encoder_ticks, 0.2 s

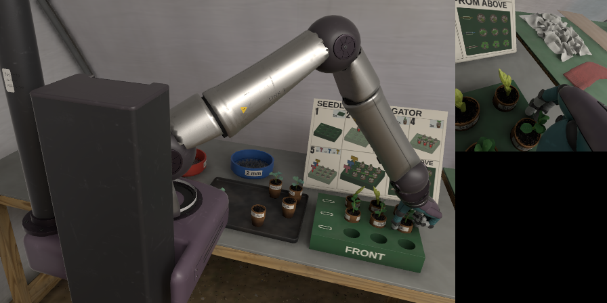R joints 56 61 -7 82 90 20 -82, 438 -505 69, 20 15 -97, 60 -80 0, 52, tips 15 13 124, 24 80 125, 6 80 125, -10 41 64, -22 40 58. Torso joints 754. Base. Camera -483 -274 662, 86 25 -44, 29 -96 3
2683,2737,1969,2976,3070,2274,1111,52,15,13,124,24,80,125,6,80,125,-10,41,64,-22,40,58,754,0,0,2048

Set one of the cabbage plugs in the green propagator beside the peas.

2683,2733,1970,2982,3073,2273,1108,52,15,13,124,24,80,125,6,80,125,-10,41,66,-22,40,58,754,0,0,2048
